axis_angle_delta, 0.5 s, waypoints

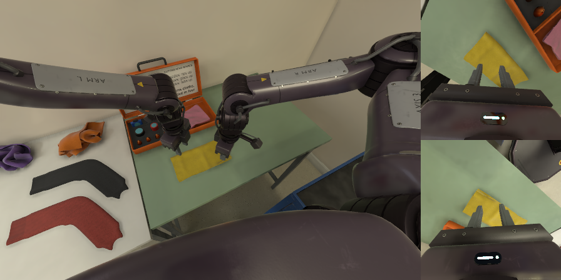R 414 -163 115, 8 0 -100, -76 65 -6, 38. L 480 -8 116, 2 -5 -100, 76 -65 5, 38. Base. Head -16 54. Camera 126 -21 640, 56 -16 -82, -27 -96 0

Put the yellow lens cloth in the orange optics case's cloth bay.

right position: 0.4 4.0 -0.6; rotation: 0.13 0.08 -0.99 24.0; gripper: 4.3
left position: 3.9 -3.1 -0.5; rotation: 0.06 0.13 -0.99 24.3; gripper: 4.3
base: 0.0 0.0 0.0
head: -0.1 0.0
